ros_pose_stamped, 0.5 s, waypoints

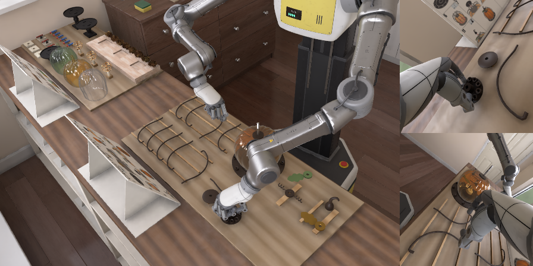R 520 -143 885, 0 2 -100, 21 98 2, 28, tips 15 20 122, 17 81 123, 7 47 80, -11 44 71. L 809 133 809, 1 1 -100, -77 64 0, 18, tips 16 -26 122, 17 -75 124, 7 -47 80, -11 -43 72. Base. Camera 1386 620 1903, -51 -51 -69, -63 77 -10
right_pose: {position: {x: 0.5201, y: -0.1432, z: 0.8848}, orientation: {x: -0.105, y: -0.994, z: -0.012, w: 0.002}}
right_gripper: {position: 0.0282}
right_thumb: {thumb_x: 0.0146, thumb_y: 0.0197, thumb_z: 0.1221}
right_index: {index_x: 0.0170, index_y: 0.0810, index_z: 0.1234}
right_middle: {middle_x: 0.0068, middle_y: 0.0470, middle_z: 0.0801}
right_ring: {ring_x: -0.0111, ring_y: 0.0436, ring_z: 0.0712}
left_pose: {position: {x: 0.8089, y: 0.1327, z: 0.8086}, orientation: {x: -0.424, y: 0.906, z: 0.002, w: 0.009}}
left_gripper: {position: 0.0185}
left_thumb: {thumb_x: 0.0157, thumb_y: -0.0262, thumb_z: 0.1221}
left_index: {index_x: 0.0172, index_y: -0.0747, index_z: 0.1240}
left_middle: {middle_x: 0.0071, middle_y: -0.0471, middle_z: 0.0800}
left_ring: {ring_x: -0.0107, ring_y: -0.0434, ring_z: 0.0716}
base: {forward: 0.0000, left: 0.0000, turn_left: 0.000}

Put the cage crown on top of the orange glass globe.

right_pose: {position: {x: 0.5200, y: -0.1430, z: 0.8850}, orientation: {x: -0.105, y: -0.994, z: -0.011, w: 0.002}}
right_gripper: {position: 0.0285}
right_thumb: {thumb_x: 0.0145, thumb_y: 0.0193, thumb_z: 0.1221}
right_index: {index_x: 0.0170, index_y: 0.0805, index_z: 0.1234}
right_middle: {middle_x: 0.0068, middle_y: 0.0470, middle_z: 0.0799}
right_ring: {ring_x: -0.0111, ring_y: 0.0438, ring_z: 0.0706}
left_pose: {position: {x: 0.8088, y: 0.1326, z: 0.8086}, orientation: {x: -0.424, y: 0.906, z: 0.002, w: 0.008}}
left_gripper: {position: 0.0071}
left_thumb: {thumb_x: 0.0172, thumb_y: -0.0343, thumb_z: 0.1221}
left_index: {index_x: 0.0185, index_y: -0.0672, index_z: 0.1236}
left_middle: {middle_x: 0.0071, middle_y: -0.0472, middle_z: 0.0801}
left_ring: {ring_x: -0.0107, ring_y: -0.0434, ring_z: 0.0717}
base: {forward: -0.0002, left: -0.0002, turn_left: 0.000}
